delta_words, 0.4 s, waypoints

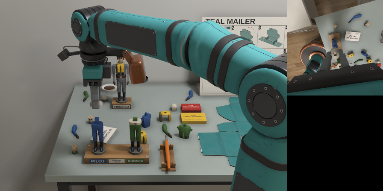R -132 527 971, 0 100 0, 0 0 100, 25. Base. Camera 718, 0 46 89, 100 0 0

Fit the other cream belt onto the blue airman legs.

R right 1 down 10 tipleft 1 close 4 B500500500
